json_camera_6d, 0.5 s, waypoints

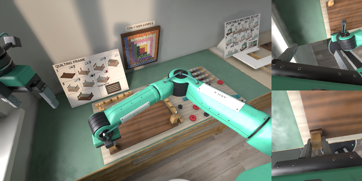R -119 262 617, 5 66 75, 92 -32 22, 27. L -295 36 367, 5 66 75, 100 1 -7, 110. Base. Camera 709, -5 -66 -75
{"right": {"position": [-0.119, 0.262, 0.617], "rotation": [-0.382, -0.681, 0.625, 0.923, -0.318, 0.217], "gripper": 0.027}, "left": {"position": [-0.295, 0.036, 0.367], "rotation": [0.056, -0.748, 0.662, 0.997, 0.011, -0.072], "gripper": 0.110}, "base": [0.000, 0.000, 0.000]}

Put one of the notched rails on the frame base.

{"right": {"position": [-0.119, 0.258, 0.613], "rotation": [-0.371, -0.680, 0.632, 0.927, -0.313, 0.208], "gripper": 0.042}, "left": {"position": [-0.296, 0.037, 0.367], "rotation": [0.056, -0.747, 0.662, 0.997, 0.011, -0.071], "gripper": 0.110}, "base": [-0.001, -0.001, 0.000]}
